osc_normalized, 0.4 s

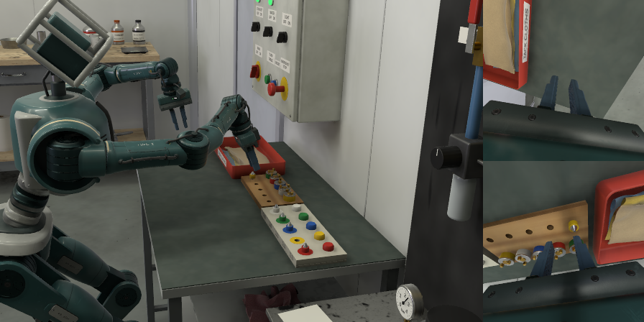R 596 66 76, 34 -1 -94, 0 100 -1, 34. L 402 334 142, 21 1 -98, -98 0 -21, 20. Base. Camera 138 -1499 679, 24 91 -34, 97 -25 1

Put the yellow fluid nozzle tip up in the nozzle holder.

[0.007, 0.114, -0.176, 0.000, 0.000, 0.000, 0.38, 0.000, 0.000, 0.000, 0.000, 0.000, 0.000, 0.63, 0.000, 0.000, 0.000]
